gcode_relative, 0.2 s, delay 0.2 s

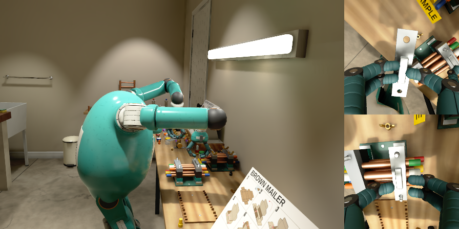R 386 -57 124, -3 -1 -100, 99 -17 -3, 21, tips 0 -20 129, 12 18 130, -12 18 130. L 297 82 194, -1 1 -100, 59 -80 -1, 9, tips 0 15 129, 12 -11 130, -12 -12 129. Base. Camera -98 -1307 607, 25 95 -19, 97 -25 3

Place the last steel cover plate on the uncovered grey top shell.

T1 G91 G1 X25.4 Y-34.9 Z-7.9 A-0.1 B-0.5 C-14.8 S21.6
T2 G91 G1 X2.3 Y-16.2 Z-2.0 A0.0 B-0.5 C-15.7 S0.0
